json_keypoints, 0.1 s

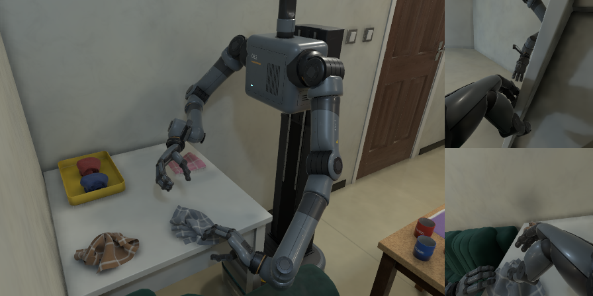R 535 104 914, -8 84 -54, 100 10 0, 47, tips 17 15 124, 26 78 125, 6 79 125, -15 78 121. L 510 278 766, 64 -65 -40, 2 53 -84, 53, tips 17 -12 124, 27 -82 125, 6 -81 125, -16 -81 121. Base. Camera 861 925 1477, -46 -76 -46, -86 51 0
{"right": {"points": [544.7, 3.6, 979.2, 502.1, 101.0, 914.3, 568.5, 107.5, 914.6], "thumb": [16.7, 15.0, 123.6], "index": [26.4, 77.9, 124.7], "middle": [5.6, 78.6, 124.8], "ring": [-15.4, 78.3, 121.4]}, "left": {"points": [432.7, 356.5, 814.5, 510.3, 297.4, 735.7, 509.0, 258.6, 797.0], "thumb": [16.7, -12.5, 123.8], "index": [26.7, -81.8, 124.8], "middle": [5.6, -81.3, 125.1], "ring": [-15.6, -81.1, 121.0]}, "base": [0.0, 0.0, 0.000]}

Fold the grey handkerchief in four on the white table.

{"right": {"points": [544.8, 3.7, 979.1, 502.4, 101.1, 914.2, 568.4, 107.5, 914.5], "thumb": [16.8, 15.0, 123.6], "index": [26.5, 78.4, 124.7], "middle": [5.6, 78.0, 124.8], "ring": [-15.5, 78.5, 121.4]}, "left": {"points": [432.8, 356.6, 812.5, 510.2, 297.5, 733.6, 509.1, 258.7, 794.8], "thumb": [16.8, -12.3, 123.8], "index": [26.4, -81.1, 124.8], "middle": [5.6, -81.5, 125.1], "ring": [-15.4, -81.3, 121.1]}}
